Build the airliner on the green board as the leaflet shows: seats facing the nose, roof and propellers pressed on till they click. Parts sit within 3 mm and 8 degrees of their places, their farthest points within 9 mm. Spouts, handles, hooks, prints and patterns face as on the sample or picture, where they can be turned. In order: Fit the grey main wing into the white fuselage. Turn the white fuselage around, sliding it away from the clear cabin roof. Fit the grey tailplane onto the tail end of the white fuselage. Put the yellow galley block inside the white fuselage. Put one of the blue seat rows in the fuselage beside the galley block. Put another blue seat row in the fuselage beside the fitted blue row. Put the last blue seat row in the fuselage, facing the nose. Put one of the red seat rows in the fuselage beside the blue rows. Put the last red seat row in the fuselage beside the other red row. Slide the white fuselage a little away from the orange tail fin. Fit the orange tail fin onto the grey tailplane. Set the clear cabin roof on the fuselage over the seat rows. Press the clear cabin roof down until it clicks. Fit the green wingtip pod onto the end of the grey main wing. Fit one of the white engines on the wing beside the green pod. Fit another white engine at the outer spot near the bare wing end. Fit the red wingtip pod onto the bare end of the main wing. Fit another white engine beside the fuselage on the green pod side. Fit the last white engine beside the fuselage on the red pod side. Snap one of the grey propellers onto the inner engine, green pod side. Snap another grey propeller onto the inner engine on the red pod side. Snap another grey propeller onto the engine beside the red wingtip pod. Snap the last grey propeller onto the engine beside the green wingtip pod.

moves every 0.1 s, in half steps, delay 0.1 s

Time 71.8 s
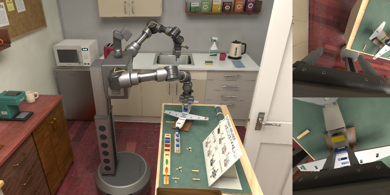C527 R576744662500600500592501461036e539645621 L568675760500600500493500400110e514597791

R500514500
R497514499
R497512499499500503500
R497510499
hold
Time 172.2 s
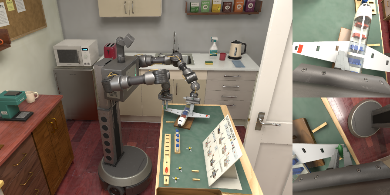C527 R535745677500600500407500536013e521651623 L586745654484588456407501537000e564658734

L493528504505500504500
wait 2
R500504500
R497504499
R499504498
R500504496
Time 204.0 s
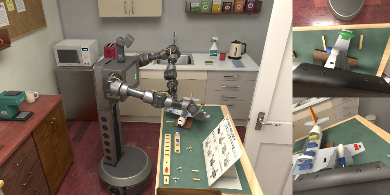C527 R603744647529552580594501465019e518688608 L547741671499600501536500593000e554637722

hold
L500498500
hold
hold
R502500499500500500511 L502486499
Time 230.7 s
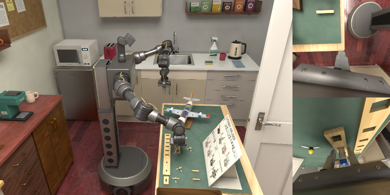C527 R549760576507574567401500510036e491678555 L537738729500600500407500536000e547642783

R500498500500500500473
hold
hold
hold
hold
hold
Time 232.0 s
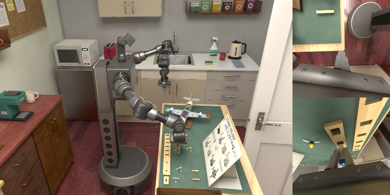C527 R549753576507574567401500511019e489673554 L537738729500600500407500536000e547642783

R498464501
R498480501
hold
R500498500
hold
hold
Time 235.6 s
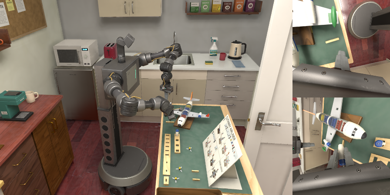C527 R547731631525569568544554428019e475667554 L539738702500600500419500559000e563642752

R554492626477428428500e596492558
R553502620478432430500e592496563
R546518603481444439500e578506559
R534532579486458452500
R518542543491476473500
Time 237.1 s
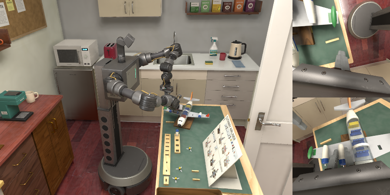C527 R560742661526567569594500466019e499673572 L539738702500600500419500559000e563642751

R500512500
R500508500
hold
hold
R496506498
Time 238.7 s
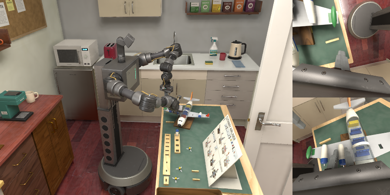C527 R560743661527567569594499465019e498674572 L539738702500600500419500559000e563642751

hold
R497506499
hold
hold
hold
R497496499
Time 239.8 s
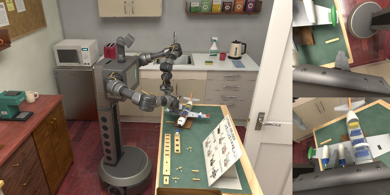C527 R559741661526567570594499465019e498672571 L539737702500600500419500559000e563642751

hold
hold
R500506500
R502510499498498501500
R502514499
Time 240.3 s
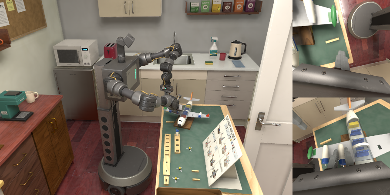C527 R560742661526567570594499466019e498673572 L539738702500600500419500559000e563642751

R502512499
R498510501
hold
hold
hold
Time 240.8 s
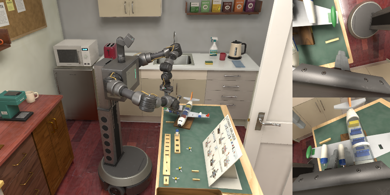C527 R560743661526567570594499466019e499674572 L539738702500600500419500559000e563642751

R497506502
R495506503
R492506502
R491506501
R492506498
R494506497
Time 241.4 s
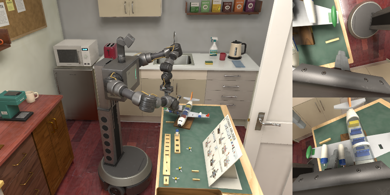C527 R560743661527567570594498466019e498674571 L539738702500600500419500559000e563642751

R497506495
R500506496
R501506497
R502506499
R501506502
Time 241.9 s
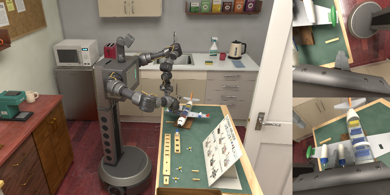C527 R560743661526567570594499466019e499674572 L539738702500600500419500559000e563642751

R499506503
R498506501
R497506499
R497506499498500501500
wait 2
R497510499
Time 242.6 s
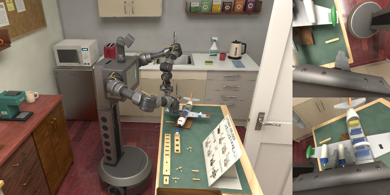C527 R560743661526567569594499466019e499674572 L539738702500600500419500559000e563642751

R497514499
R496518500497500502500
R495522499
R495522499496500505500
hold
hold
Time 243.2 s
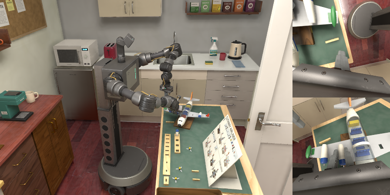C527 R560743661526567569594498466019e498674572 L539738702500600500419500559000e563642751

R495524499
R493526500
hold
hold
hold
R495512499
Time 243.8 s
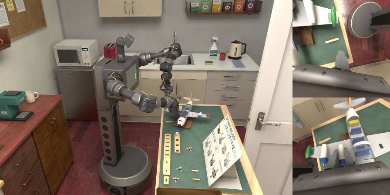C527 R559744661527567569594498465019e498674572 L539738702500600500419500559000e563642751

R496502500494498506511e512482509
R497500499
hold
hold
R497496499
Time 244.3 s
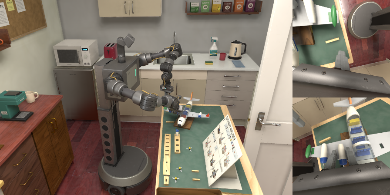C527 R559744661525569568594499466030e499672573 L539738702500600500419500559000e563642752

R500480500
R501460497
R497438483494498501500
R492426463485496502505
R489432425467490503500
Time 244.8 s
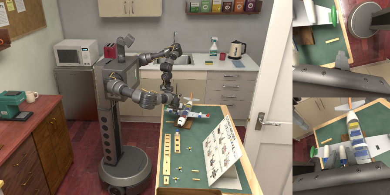C527 R559735659524571566594499467030e498663571 L539738702500600500419500559000e563642752

R485454391452484505500
R484476364441478506500e490388522
R481496352436476509500e496400533
R479514348438476513500e508424542
R478530354442476515500
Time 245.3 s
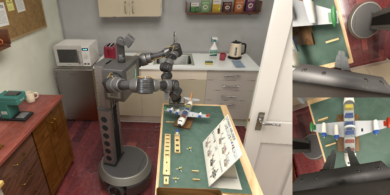C527 R555727629512594533598493484035e495639576 L539738702500600500419500559000e563642751

R483550371448478514500e527488535
R487566401459482512500e532532519
R491568441474490508500e528554505
R495560471487494505500e518548499
R499536491
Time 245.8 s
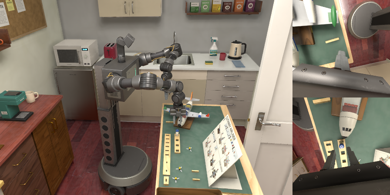C527 R551741604500600501600500500035e501644580 L539738702500600500419500559000e563642751

hold
hold
R498500501
hold
R500510500
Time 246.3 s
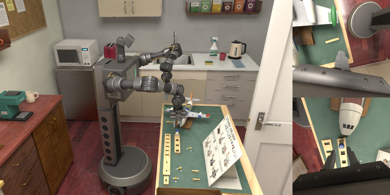C527 R551743604500600500600500500035e502646580 L539738702500600500419500559000e563642751

R500526500
R500544500
R500556500499502498500
R501556502
R500544500500500500500
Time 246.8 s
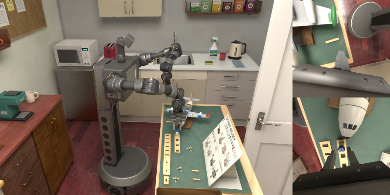C527 R551752604500600500600500500035e504653580 L539738702500600500419500559000e563642751

R500526500
hold
R498504501
hold
R500500500500500500480
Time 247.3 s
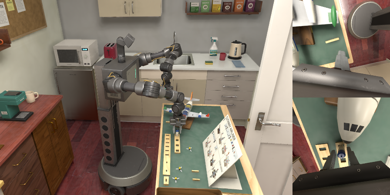C527 R551757604500600500600500500035e504655580 L539738702500600500419500559000e563642751

hold
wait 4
R498500501500500500493
R498500501500500500504
hold
hold
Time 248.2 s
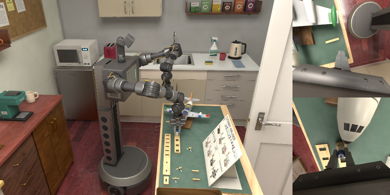C527 R551757604500600500600500500021e504655580 L539738702500600500419500559000e563642751

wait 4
R497500499
hold
hold
R497500499500516500500
R497500499500536500500
R498500501501558502500
R498500501501572502500
R498500501500582500500
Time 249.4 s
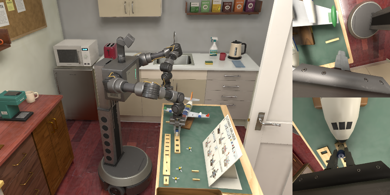C527 R551757604500600500594500466021e504657579 L539738702500600500419500559000e563642751

R498500501500586500500
R498500501500586500500
R498500501500586500500
R500500500500586500500
R500500500501586502500
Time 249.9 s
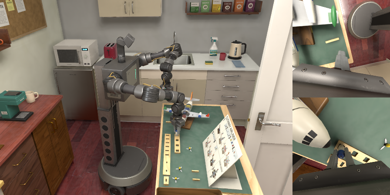C527 R551757604500600499546499411021e503662577 L539738702500600500419500559000e563642751

R500500500500586500500e497510495
R500500500500586500500
R500500500500586500500e499498498
R499500498500586500500
R499500498500586500500e498502497
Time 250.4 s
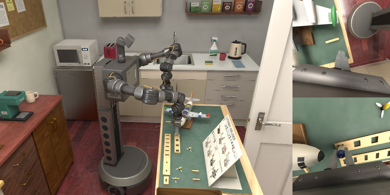C527 R551757604500600500474500403021e503664576 L539738702500600500419500559000e563642752

R499500498500586500500e500498500
R499500498498588501500e501492502
R499500498498586501500
R499500498498586501500e501504502
R499500498500584500500e500498500
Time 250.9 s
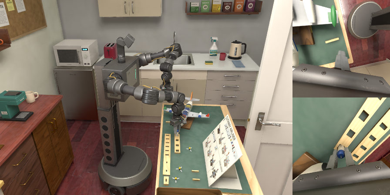C527 R551757605500600500415500447021e502664576 L539738702500600500419500559000e563642752

R499500498500586500500
R498500497498582501500e500500500
R498502497499568503500e502490503
R498500497499548503500
R498500497498528501500
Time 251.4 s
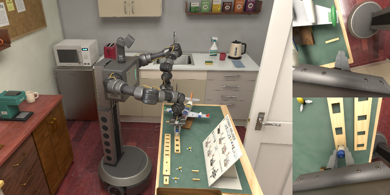C527 R551757605500600501400500506021e502663576 L539738702500600500419500559000e563642752

hold
hold
hold
R500500500500500500500
hold
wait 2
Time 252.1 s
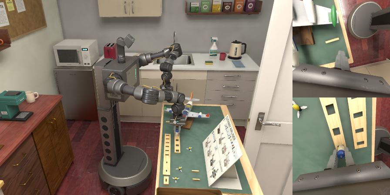C527 R551757605501600501401501512021e502664576 L539738702500600500419500559000e563642752

R499500498500500500515
hold
hold
hold
R500500500503498501500
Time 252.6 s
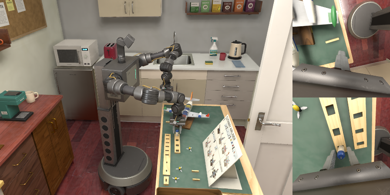C527 R551757604501600501401501512036e502664576 L539738702500600500419500559000e563642752

R499500498510498501500
R498500497522498499500
R497502495537500497500
R497502490548500495500
R498500489556500493500
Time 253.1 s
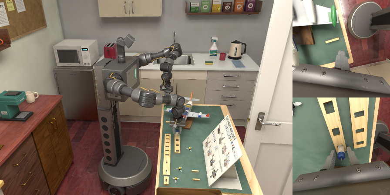C527 R551757603502597524401499511036e495668568 L539738702500600500419500559000e563642752

R499498491556500493500
R499496491556502493500
R499496491550502494500
R498496492538500494500
R497498495526500497500
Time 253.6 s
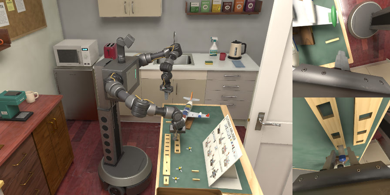C527 R551757601507578562401500511036e486678561 L539738702500600500419500559000e563642752

hold
hold
R501498502
R500500500500500500500
R500500500
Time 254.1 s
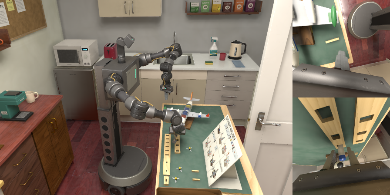C527 R551756601507574566401500511036e485679561 L539738702500600500419500559000e563642752

hold
R501506506
R504514514
R504518519
R503518517
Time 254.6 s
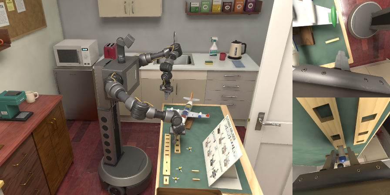C527 R551759603507574566401500511036e486681562 L539738702500600500419500559000e563642752

R502512511
hold
hold
R500500500500500500473
hold
hold
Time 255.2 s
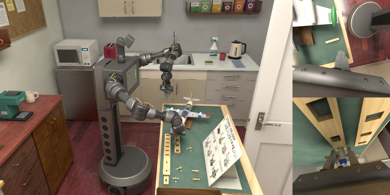C527 R551760604507574567401500511029e486682562 L539738702500600500419500559000e563642752

hold
hold
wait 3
R500480500
R500458500
R501426502
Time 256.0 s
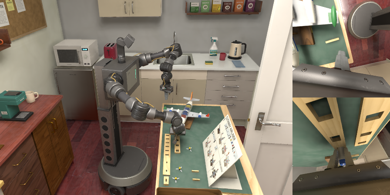C527 R551758604507574567401500511019e486680561 L539738702500600500419500559000e563642752

R499406503501496497500e487442489
R509398511499486487500
R516408523497470471500
R529428539495452452500
R538446550493438437500
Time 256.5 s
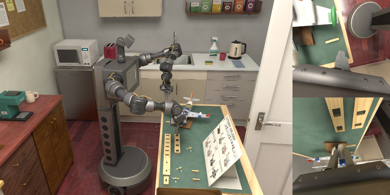C527 R554735608509574567402519492019e485666560 L539738702500600500419500559000e563642752

R544460556493430428500
R544470556492430426500
R544476556491430424500
R544482556488430424500
R545484555488430424500
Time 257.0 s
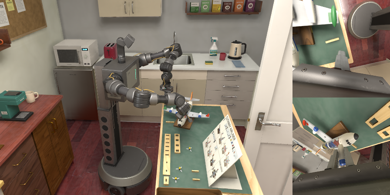C527 R565727622514572568452565441019e491661566 L539738702500600500419500559000e563642752

R544488556485430423500
R544492556485432423500e530480531
R544496556484432424500
R544500556484432424500
R544504556481432423500
